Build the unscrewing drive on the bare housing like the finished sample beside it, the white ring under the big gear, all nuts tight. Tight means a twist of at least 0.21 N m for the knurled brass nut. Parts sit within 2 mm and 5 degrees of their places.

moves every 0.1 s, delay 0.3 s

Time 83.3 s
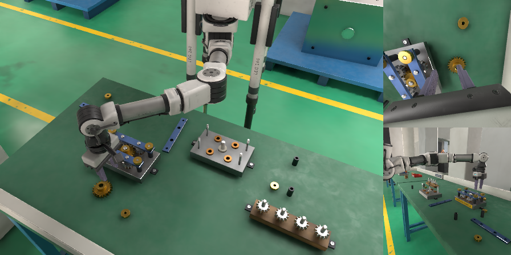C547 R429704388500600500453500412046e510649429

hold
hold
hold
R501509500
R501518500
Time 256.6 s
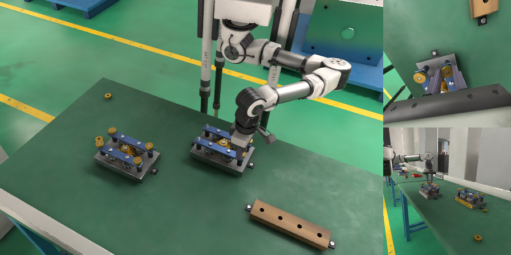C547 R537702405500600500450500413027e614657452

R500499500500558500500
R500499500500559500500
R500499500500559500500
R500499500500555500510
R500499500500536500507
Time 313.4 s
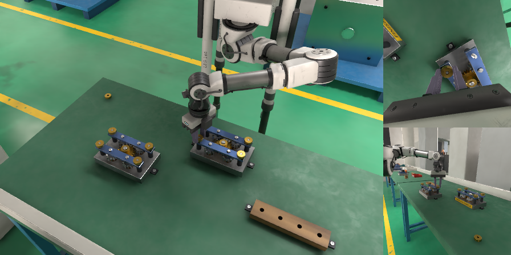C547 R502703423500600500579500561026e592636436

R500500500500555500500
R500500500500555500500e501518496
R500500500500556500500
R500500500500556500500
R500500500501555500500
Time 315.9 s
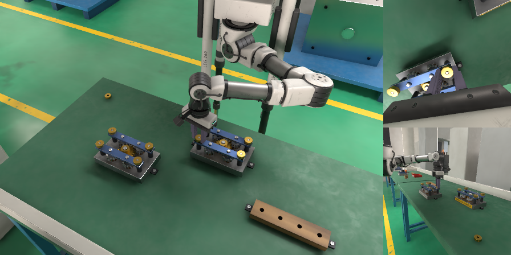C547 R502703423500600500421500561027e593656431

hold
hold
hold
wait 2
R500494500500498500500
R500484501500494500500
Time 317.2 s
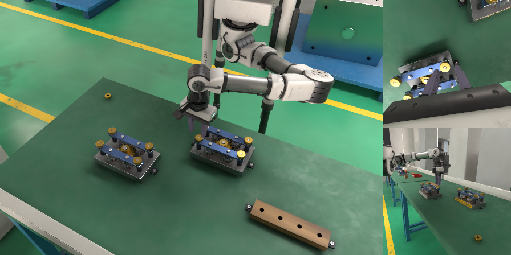C547 R501695425500600500416500554037e591651431

R458509533500481500500
R457509535500480500500
R457509535500480500500
R456509535500480501500
R456509534500480501500
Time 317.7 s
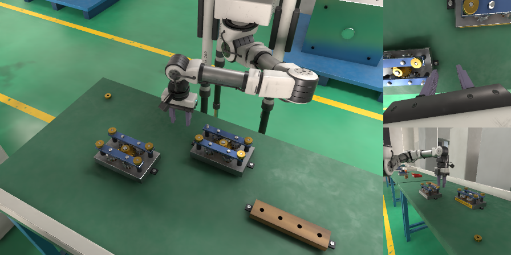C547 R487696436500600499405501532044e574644423

R456509534500480501500
R457509534500480501500
R457509535500480501500
R456509534500480500500
R456509534500480500500
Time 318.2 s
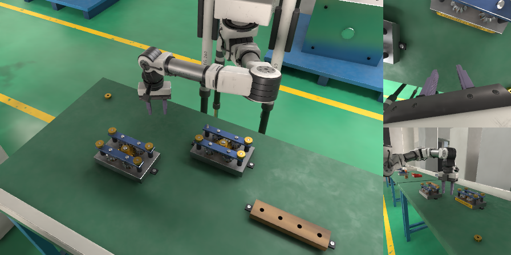C547 R465701454500600499400500498044e545638418

R456509535501480501500
R457509535500480501500
R457509534500480501500
R456509534500480501500
R456509534500480501500
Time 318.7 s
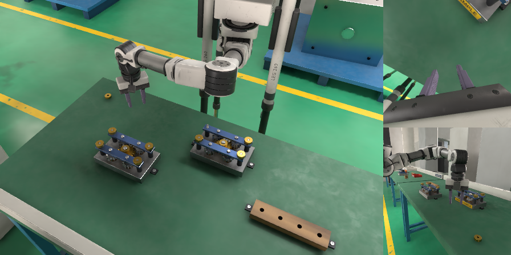C547 R443705472501600499407501464044e515636423

R456509535500480501500
R459509533500481501500
R463510529500482500500
R471510522500486500500
R481510515500491501500
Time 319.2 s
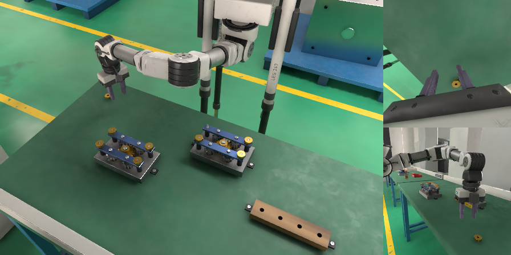C547 R418710492500600500428500431044e489638436

R491508507500496501500
R497504502
R499501500
hold
hold
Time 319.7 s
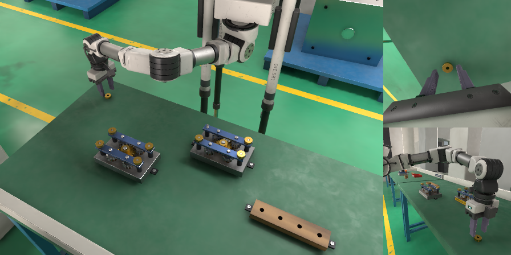C547 R406715502500600500444500417044e476642446

R500509500
R500517500
R500517500
R500510500
hold
hold
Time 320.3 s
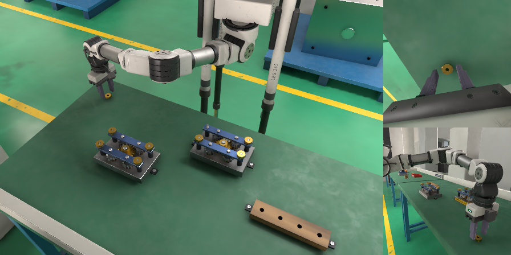C547 R405719502500600500444500417044e475644446

hold
R500500500500500500475
hold
hold
hold
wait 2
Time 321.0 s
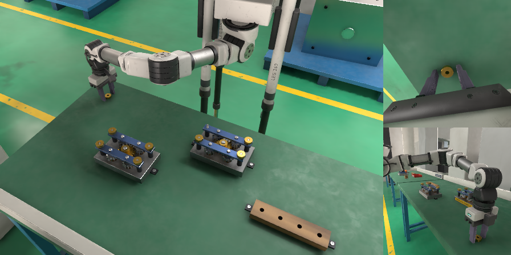C547 R405721502500600500444500417044e475645446

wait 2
R501490499500496500490
R505480497500492500500
R517474489500487500500
R531477480500483500500
R542482474500481500500
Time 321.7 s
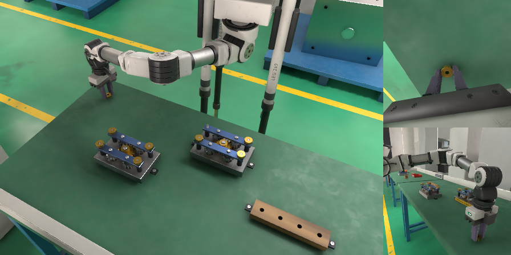C547 R406719502500600500447500415027e475644446

R547487471500480500500
R549490471500480499500e548489471
R549491470500479499500e550498471
R549490470500479499500e553498474
R549490470500479500500e555502476
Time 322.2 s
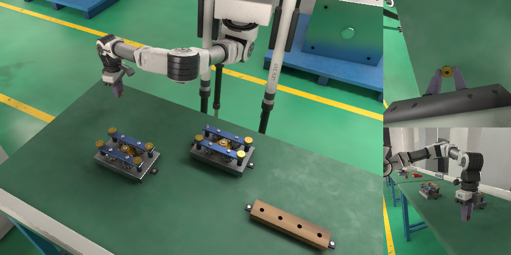C547 R423710491499600500475499403027e491634436

R549490471500480500500e557507478
R549491471500480499500e559504483
R549491471500479499500
R549490471500479499500
R549490471500479500500
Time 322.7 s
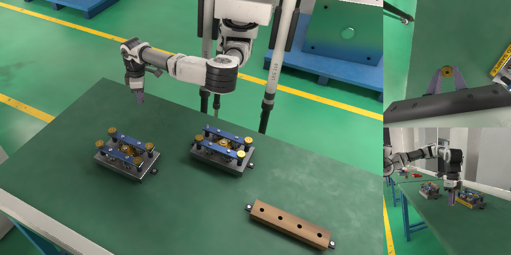C547 R448705476499600500511500401027e518634423

R549490471500480500500
R549490471500480500500
R549490471500480499500
R549490472501479499500
R549490472500479499500e564504525
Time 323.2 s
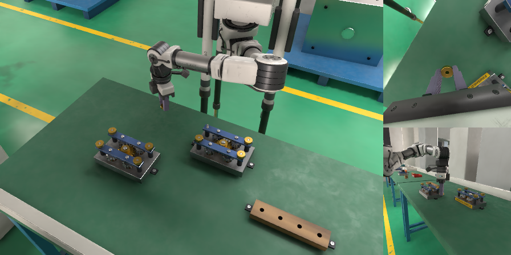C547 R473700461499600499545500411027e551631421

R549491472500480500500e561506530
R547491473500481500500
R541493477500483500500
R533496482500486499500
R522504487500490499500
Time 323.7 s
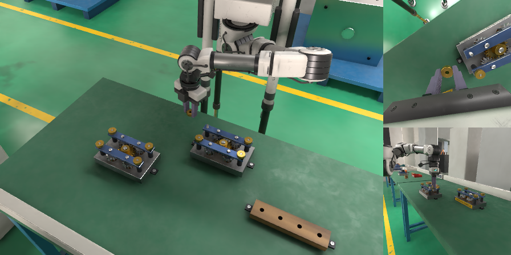C547 R498695446499600500574500433027e585632432

R513510492500493499500
R506512496
R502509499
hold
hold
